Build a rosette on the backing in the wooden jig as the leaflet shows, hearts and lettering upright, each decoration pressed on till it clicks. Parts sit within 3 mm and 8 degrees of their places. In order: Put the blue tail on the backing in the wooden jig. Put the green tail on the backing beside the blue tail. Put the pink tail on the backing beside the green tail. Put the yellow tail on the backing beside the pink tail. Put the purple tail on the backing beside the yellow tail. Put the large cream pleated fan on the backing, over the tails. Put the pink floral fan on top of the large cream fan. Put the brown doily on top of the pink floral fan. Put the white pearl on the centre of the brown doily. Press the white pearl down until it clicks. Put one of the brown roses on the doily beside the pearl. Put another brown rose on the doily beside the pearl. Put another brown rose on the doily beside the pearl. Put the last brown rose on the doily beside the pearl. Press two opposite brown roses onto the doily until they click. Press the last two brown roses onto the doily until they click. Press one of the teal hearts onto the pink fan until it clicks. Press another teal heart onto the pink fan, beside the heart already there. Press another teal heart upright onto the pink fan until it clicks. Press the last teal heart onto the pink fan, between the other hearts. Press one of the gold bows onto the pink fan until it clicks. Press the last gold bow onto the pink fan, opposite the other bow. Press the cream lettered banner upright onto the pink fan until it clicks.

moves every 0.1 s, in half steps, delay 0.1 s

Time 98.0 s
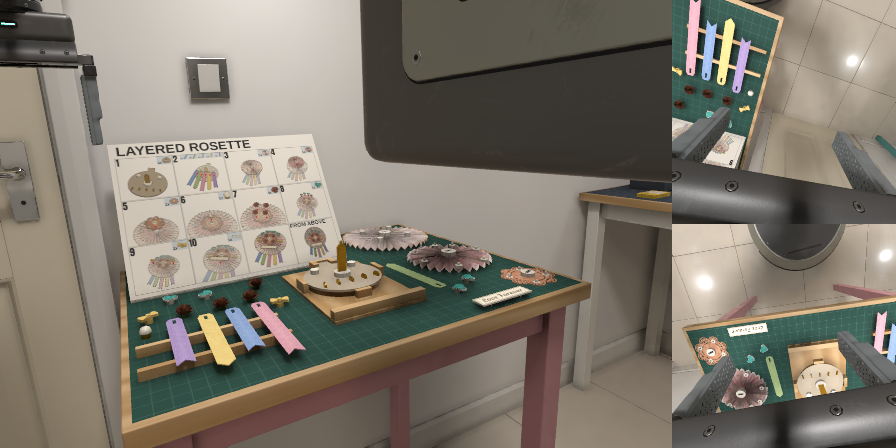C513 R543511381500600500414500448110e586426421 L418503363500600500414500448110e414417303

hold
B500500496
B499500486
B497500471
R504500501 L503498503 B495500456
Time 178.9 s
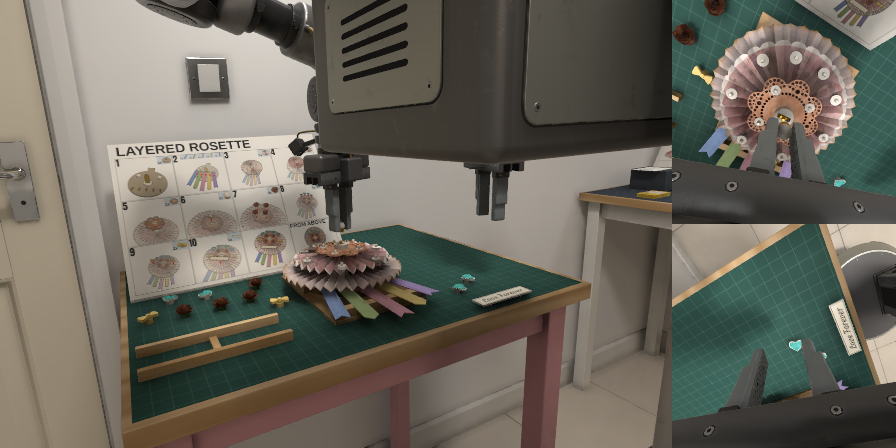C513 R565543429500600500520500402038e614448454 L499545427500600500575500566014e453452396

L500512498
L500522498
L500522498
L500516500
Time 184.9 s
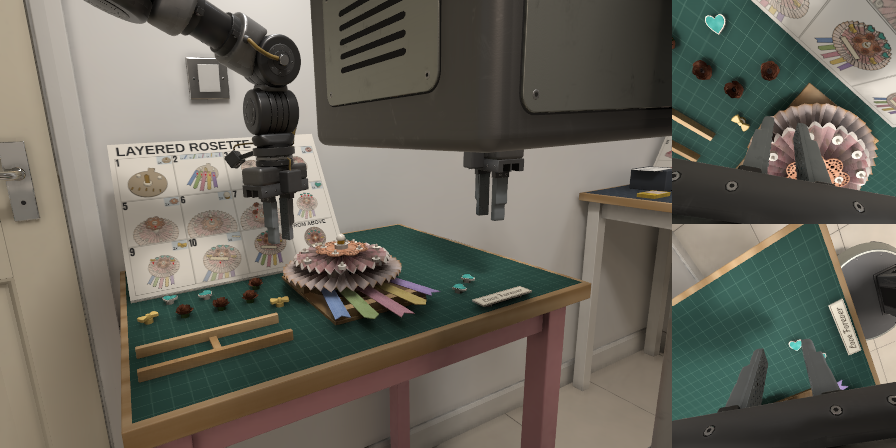C513 R565543429500600500520500402038e614448454 L470550427500600499561501579030e436451388

L447550500500490500500
L473534502502494500500
L492522500
hold
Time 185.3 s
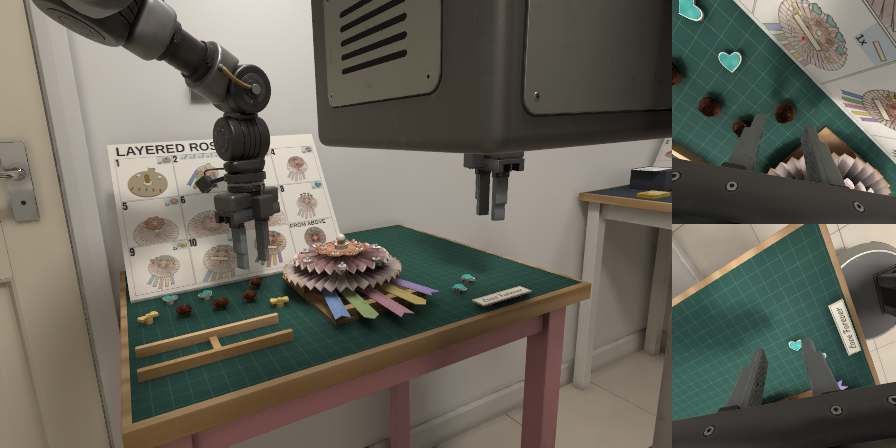C513 R565543429500600500520500402038e614448454 L460559427500600500556500583040e430458385

hold
L500500498
hold
L500510500
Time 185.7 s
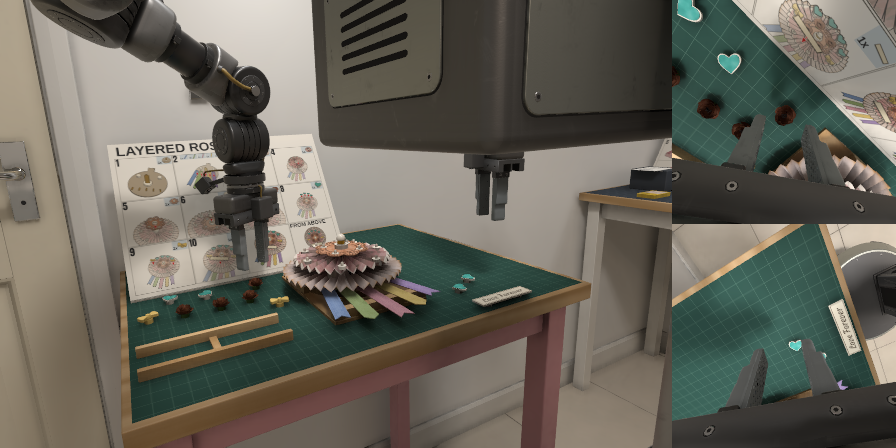C513 R565543429500600500520500402038e614448454 L460559428500600500556500583040e430459385

L500526500
L500540500
L500544500500500502500
L502538500
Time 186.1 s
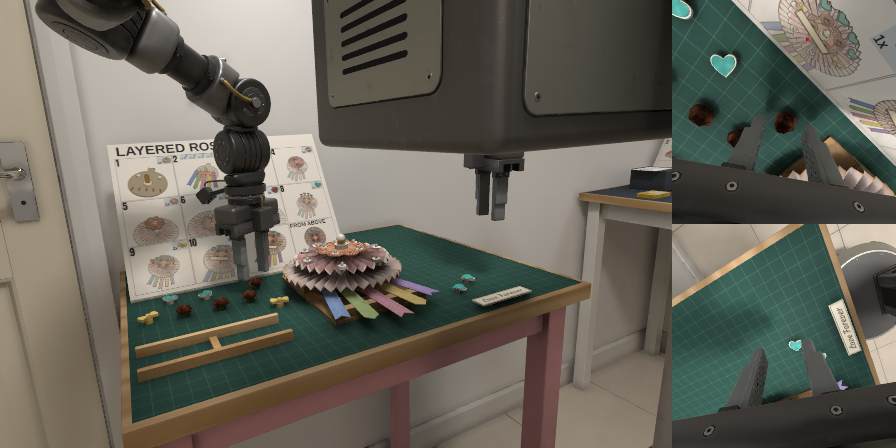C513 R565543429500600500520500402038e614448454 L460565428500600500555500583040e430462385

L502522500
L500510500
hold
hold
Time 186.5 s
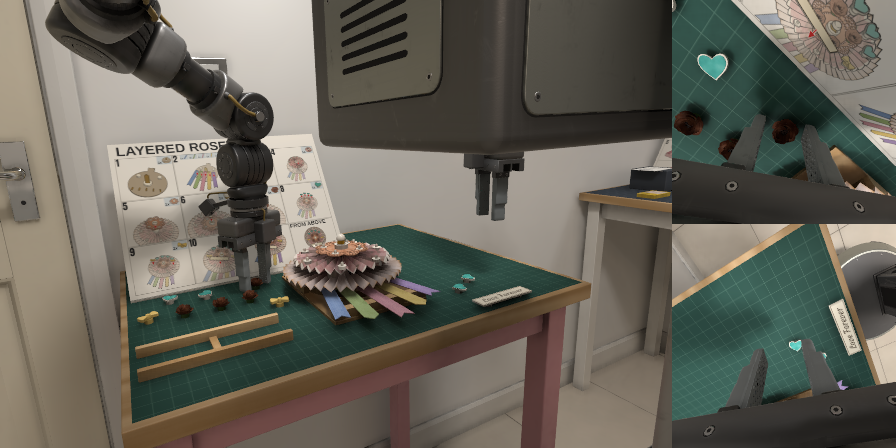C513 R565543429500600500520500402038e614448454 L460569428499600500556501583040e432466386

L500500500500500500496
hold
hold
L500500500500500500496
hold
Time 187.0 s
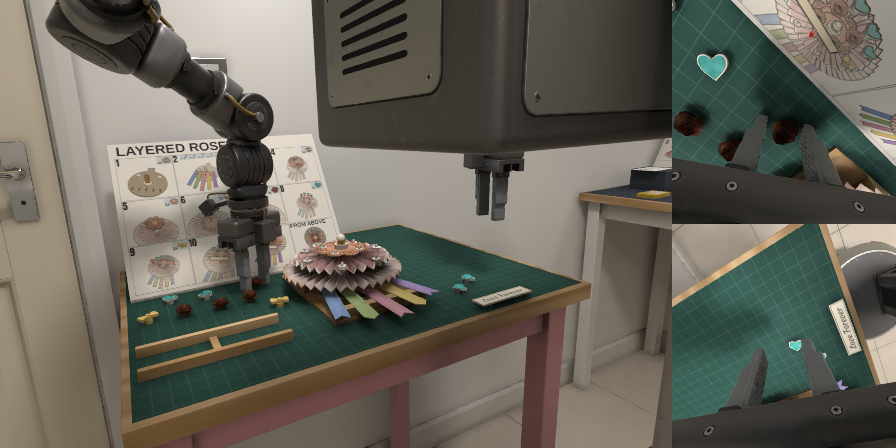C513 R565543429500600500520500402038e614448454 L460570428499600499556501583036e432466386

L500500500500500500496
hold
L500498500500500500496
hold
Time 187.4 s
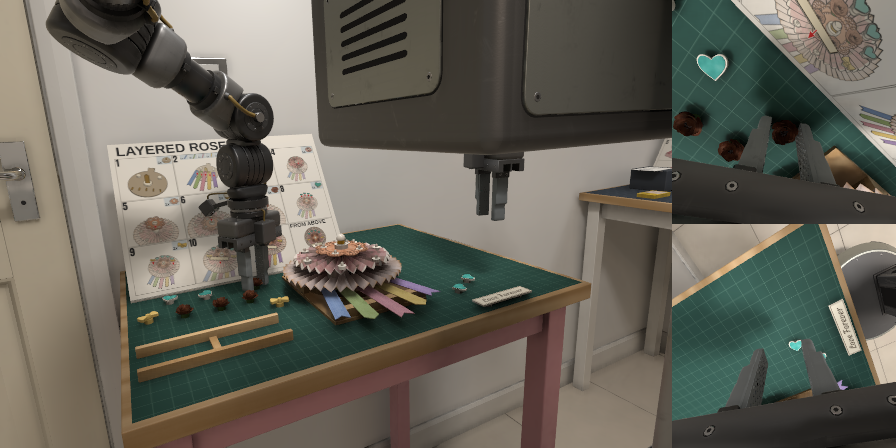C513 R565543429500600500520500402038e614448454 L460570428499600499556501583028e432466386

L500500500500500500496
hold
L500500500500500500496
hold
L500498500500500500505
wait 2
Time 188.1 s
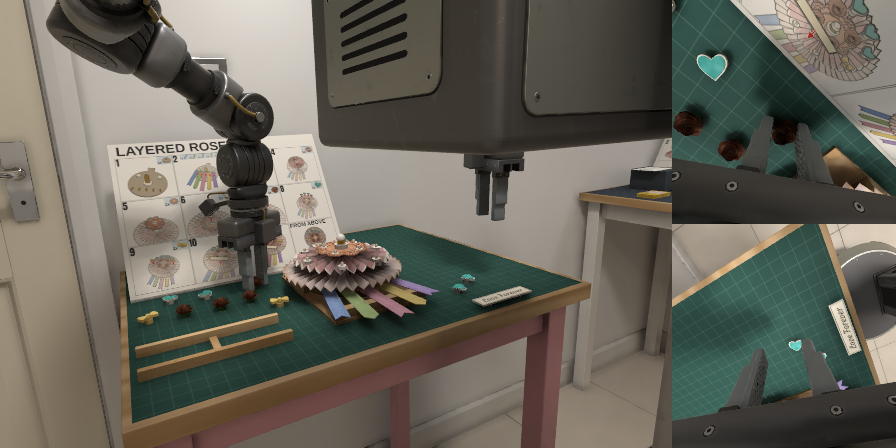C513 R565543429500600500520500402038e614448454 L460569428499600499556501583024e432466386

hold
L500482498
L504460499500498500500
L526430502500494500500
L555412503500490498500e518442512
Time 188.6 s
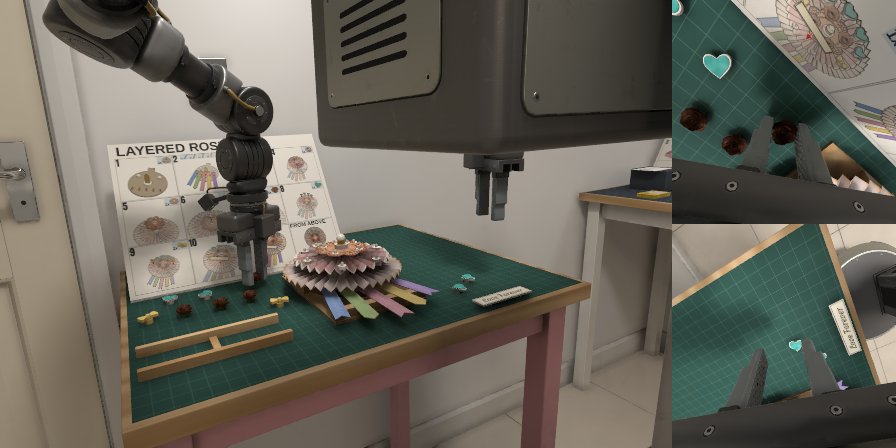C513 R565543429500600500520500402038e614448454 L460566428499600500555501583024e431463385

L587410504500484500500e538442521
L603428506498480500500e553456529
L606456504498478500500
L595470508498480500500
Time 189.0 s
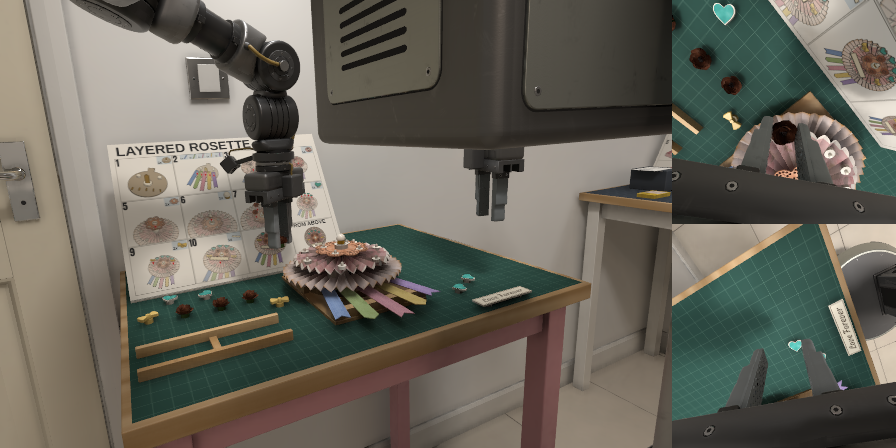C513 R565543429500600500520500402038e614449454 L475550428500600500546500589024e438453389

L569490504500486500500
L545496502500490500500
L522498501
hold
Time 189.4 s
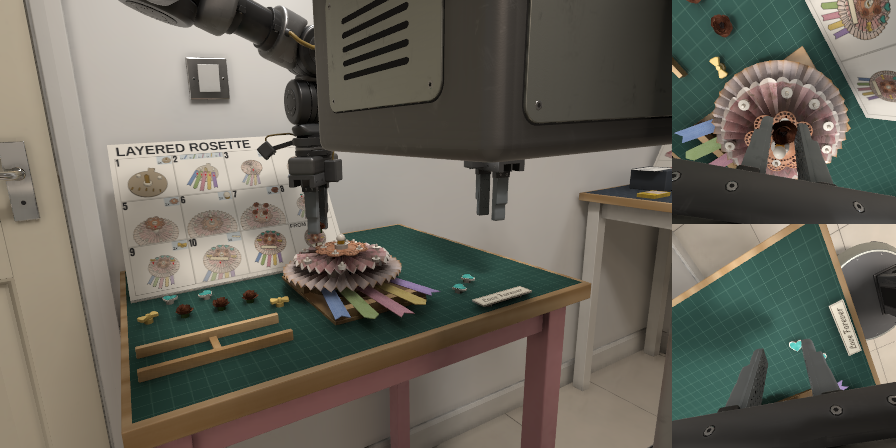C513 R565543429500600500520500402038e614448454 L491545429500600500536500593024e448452394

hold
hold
L500512498
L500524498
L500528498
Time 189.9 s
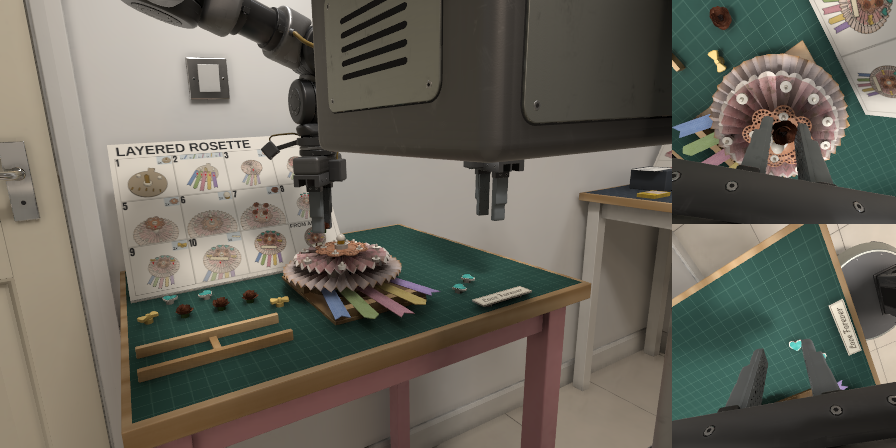C513 R565543429500600500520500402038e614448454 L492546429500600499535501594024e449453394

L500522500
L500514500
L500510500
L500508500
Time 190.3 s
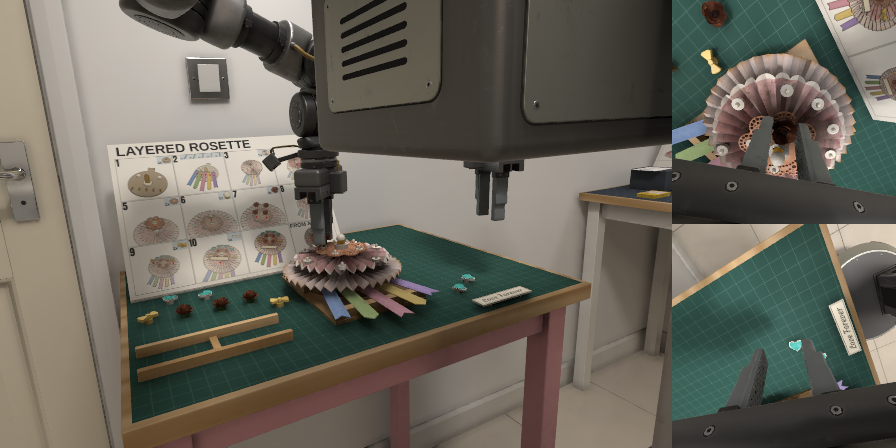C513 R565543429500600500520500402038e614448454 L492551429500600499535501594024e449456395

L500506498
hold
hold
L500502500500500500510
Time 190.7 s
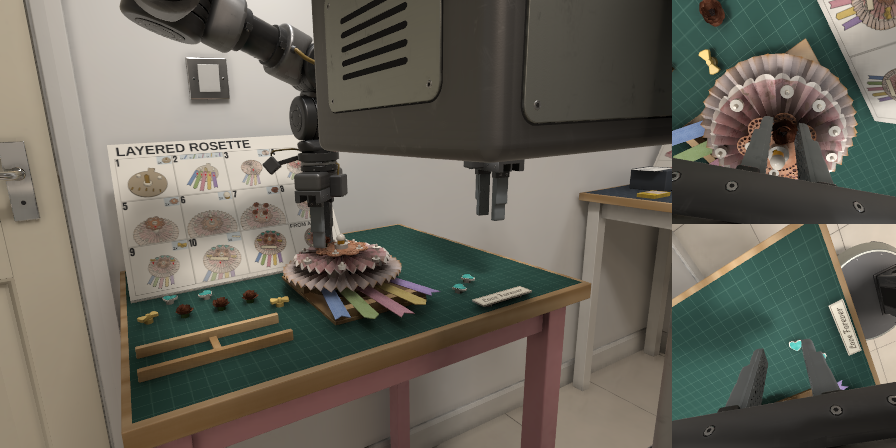C513 R565543429500600500520500402038e614448454 L492552429500600500535500594025e449457395

L500502500500500500509
hold
hold
L500490500
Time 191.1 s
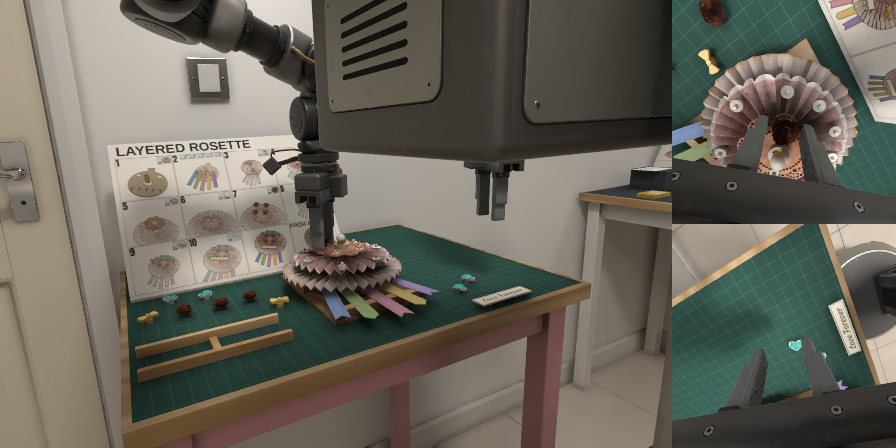C513 R565543429500600500520500402038e614448454 L492552429500600500535500594034e449457395

L500474500
L489458493500492500500
L471446485500478500500e467452484
L447466471500462498506e449458474
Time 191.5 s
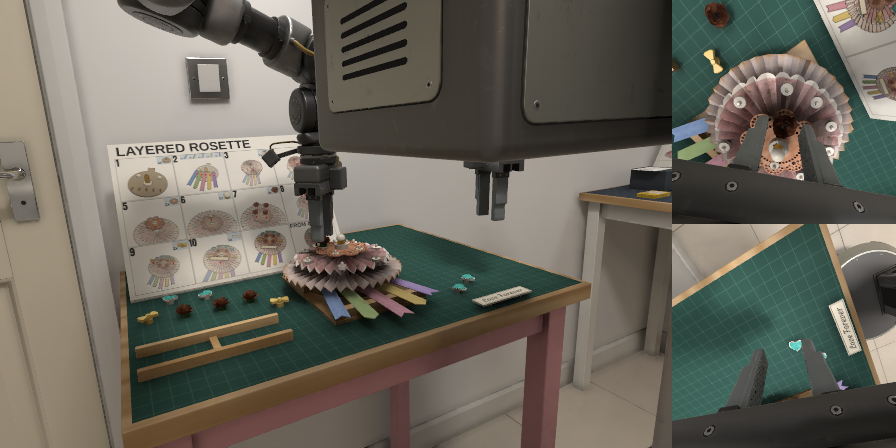C513 R565543429500600500520500402038e614448454 L491548429500600500534500594034e448454394

L425510460500446500500e428492465
L413550451498436500500e417536458
L410560454498432500500e416548456
L418558456500438500500e424548455
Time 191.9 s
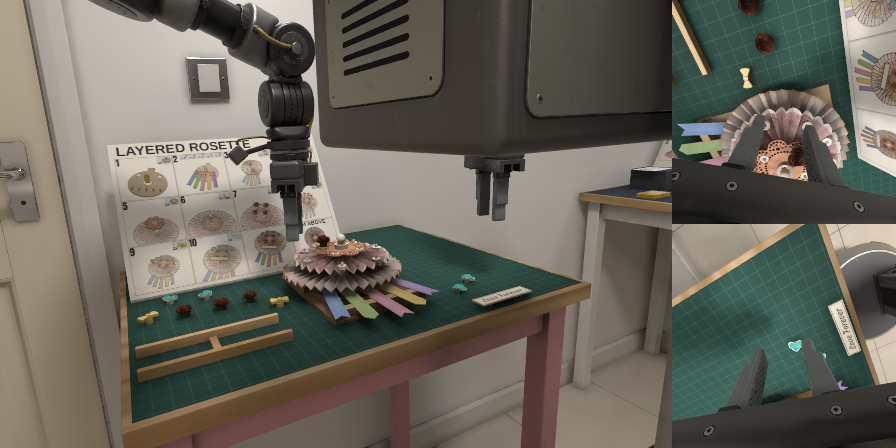C513 R565543429500600500520500402038e614448454 L478547422500600500500500600040e435452387

L431550461500448500500e442538460
L448538469500460500500
L463522481500472500500
L480514489500484500500
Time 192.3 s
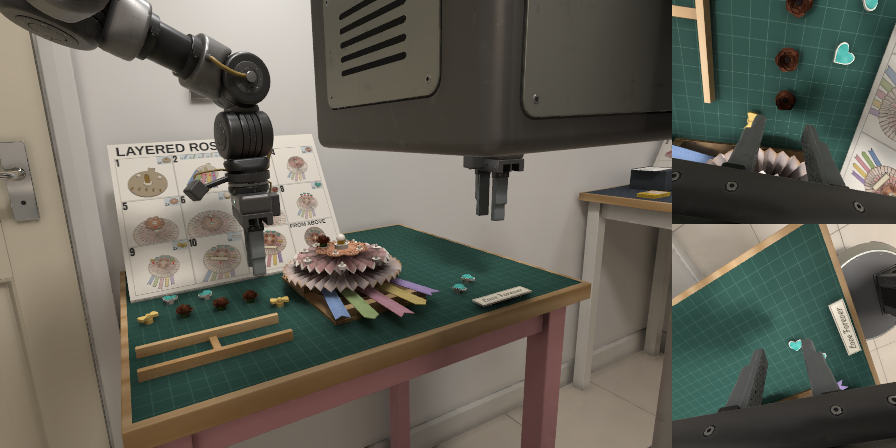C513 R565543429500600500520500402038e614448454 L463558414501600500462500593040e422460379

hold
hold
hold
hold
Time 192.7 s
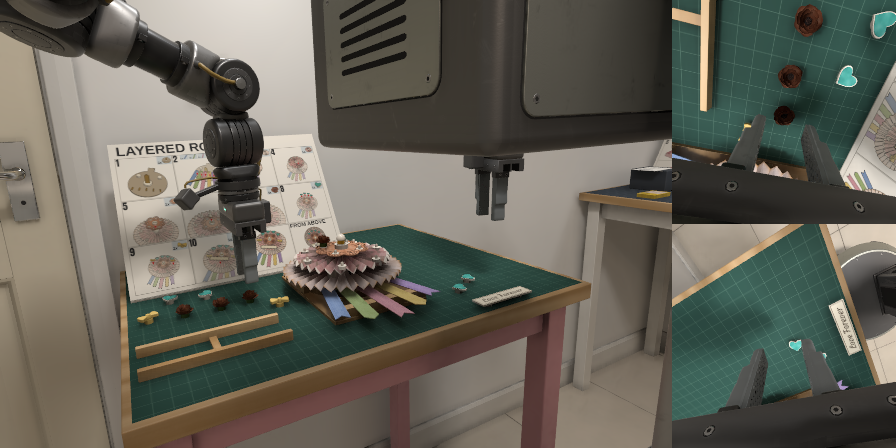C513 R565543429500600500520500402038e614448454 L460560413501600500456500590040e420462377

hold
L498506500500490500500
L500514500500480502500
L500526500500468502500
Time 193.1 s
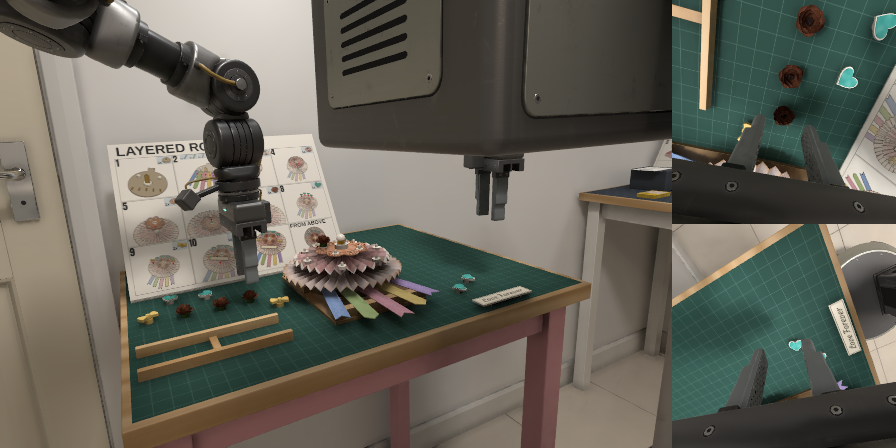C513 R565543429500600500520500402038e614448454 L460560413500600500452500588040e420462377

L502534500500462500500
L500538500500470500500
L500534500500486500500
L500522500500496500500
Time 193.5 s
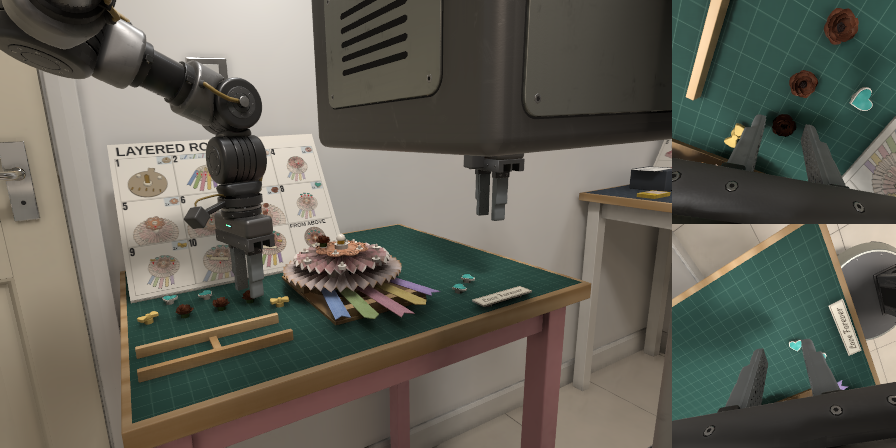C513 R565543429500600500520500402038e614448454 L460567413500600499435500576040e421468377

L500512500500498500496
hold
L500502500502500500496
hold
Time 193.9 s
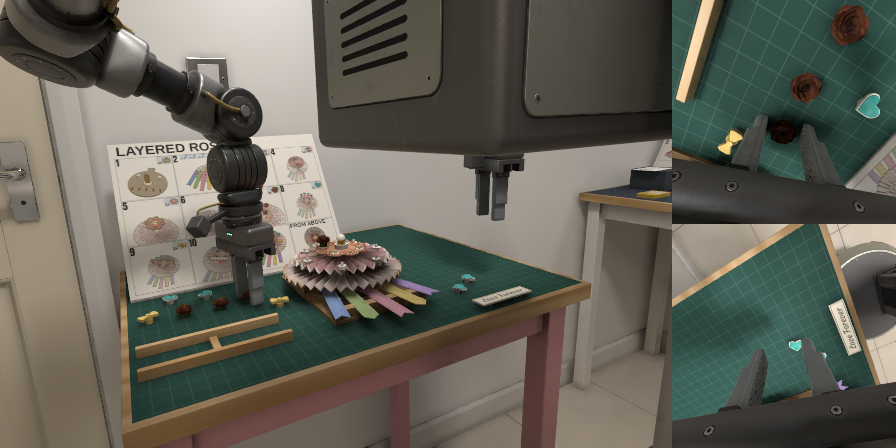C513 R565543429500600500520500402038e614448454 L460570413500600499434500575032e422471377

L500500500500500500496
hold
L500498500500500500496
hold
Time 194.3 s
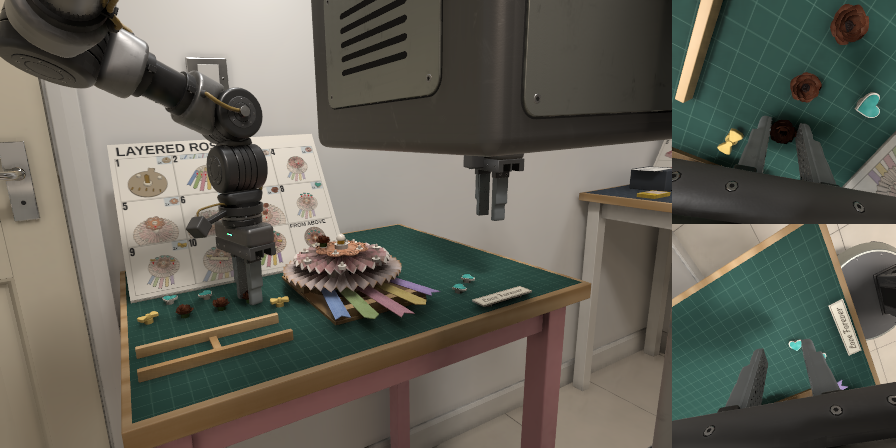C513 R565543429500600500520500402038e614448454 L460570413500600500434500575025e422471377

L500500500500500500496
L500500498
L500500498500500500496
hold
hold
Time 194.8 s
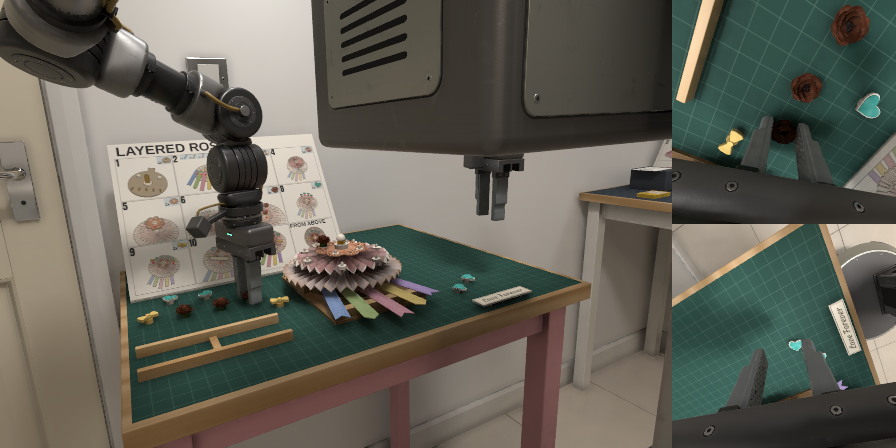C513 R565543429500600500520500402038e614448454 L460570413500600500434500575025e421471377

L500484500500500500505
L504466501
L521440505500492500500
L542426506500484500500e516452518
Re498500500 L569422512500474500500e539438536
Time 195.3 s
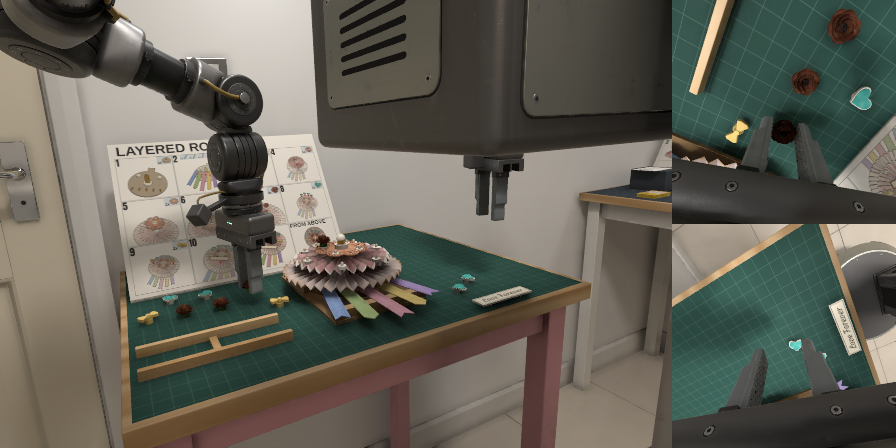C513 R565543429500600500520500402038e614448454 L462563413500600500432500573025e421467378

L589428515498466500500e559438547
L603444518498458500500e578440553
L603460516498458500500e579454547
L593478514500462500500e573476540
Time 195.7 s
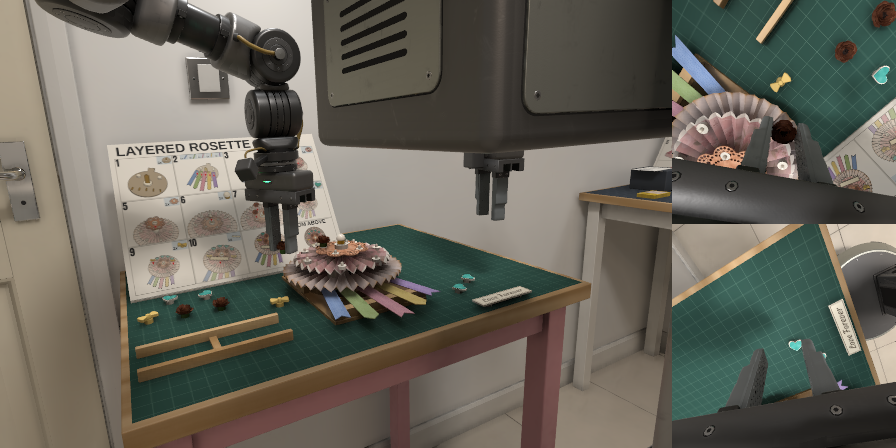C513 R565543429500600500520500402038e614448454 L478549416500600500417500556025e432455386

L579488512500468500500
L555494511500476498500
L536498506500484498500
L516498502
